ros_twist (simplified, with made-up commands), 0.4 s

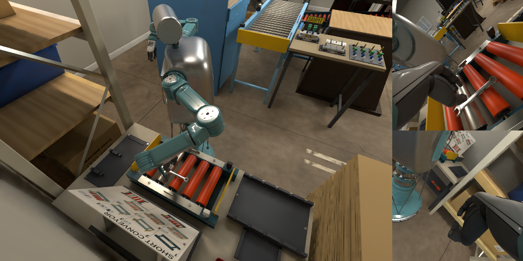R 288 -380 196, 0 0 -100, 31 95 0, 9, tips 17 30 106, 18 64 107, 7 44 75. L 75 525 159, -1 -4 -100, 48 87 -4, 21, tips 15 -29 125, 21 -65 126, 4 -64 125. Base. Camera -36 974 941, -1 -65 -76, -100 0 1

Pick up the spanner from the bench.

right_twist: {linear: {x: 0.000, y: 0.000, z: 0.000}, angular: {x: 0.00, y: 0.00, z: 0.00}}
right_gripper: {position: 0.009}
right_thumb: {thumb_x: 0.000, thumb_y: 0.000, thumb_z: 0.000}
right_index: {index_x: 0.000, index_y: 0.000, index_z: 0.000}
right_middle: {middle_x: 0.000, middle_y: 0.000, middle_z: 0.000}
left_twist: {linear: {x: 0.000, y: 0.001, z: 0.003}, angular: {x: 0.00, y: 0.00, z: 0.00}}
left_gripper: {position: 0.021}
left_thumb: {thumb_x: 0.000, thumb_y: 0.000, thumb_z: 0.000}
left_index: {index_x: 0.000, index_y: 0.000, index_z: 0.000}
left_middle: {middle_x: 0.000, middle_y: 0.000, middle_z: 0.000}
cmd_vel: {linear: {x: -0.001, y: 0.000}, angular: {z: 0.007}}
